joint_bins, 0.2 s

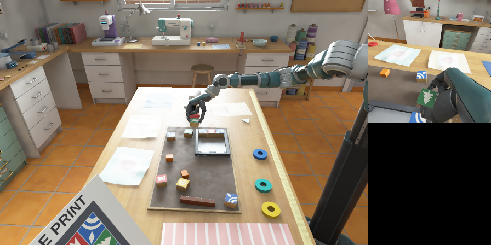R joints -50 33 66 92 77 -46 20, 207 -664 92, 49 22 -84, 43 -90 1, 21, tips 15 21 124, 15 71 125, 7 44 66, -10 40 58, -21 40 53. Torso joints 777. Base. Camera 1010 -97 702, -66 -52 -54, -61 79 -2

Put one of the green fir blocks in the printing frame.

131 106 130 156 119 117 124 17 128 128 128 128 128 128 128 128 127 128 128 128 128 129 127 129 128 128 128
